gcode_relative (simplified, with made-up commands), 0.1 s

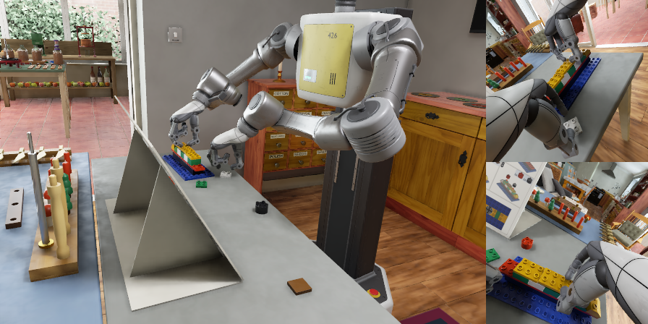R 534 -173 65, 4 15 -99, 99 -11 2, 6, tips 17 35 122, 19 66 123, 7 48 68, -11 47 60. L 463 -32 26, -9 -12 -99, -79 61 0, 15, tips 16 -28 122, 18 -73 124, 7 -47 80, -11 -43 71. Base. Camera 985 863 414, -52 -79 -33, -85 53 5

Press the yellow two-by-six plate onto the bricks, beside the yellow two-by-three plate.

T1 G91 G1 X-1.2 Y-0.1 Z-4.3 A0.0 B0.0 C0.0 S0.0
T1 M100 (thumb) -1.0 -1.1 0.7
T1 M100 (index) -0.8 1.1 0.1
T2 G91 G1 X0.0 Y0.0 Z0.0 A0.0 B0.0 C0.0 S15.6
